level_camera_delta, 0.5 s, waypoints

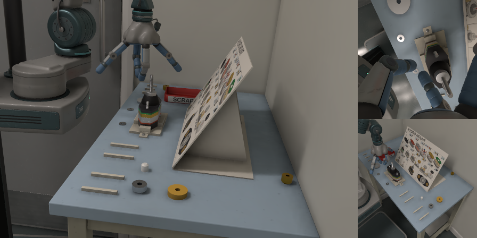R -97 292 1081, 0 100 0, 36 0 -93, 11, tips 0 -15 158, 124 0 138, 0 15 157, -124 0 138. Base. Camera 430, 3 37 93, 100 -7 0

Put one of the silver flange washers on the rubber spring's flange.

R485538523500434500501t500500500i500500500m500500501r500500500 B500500500
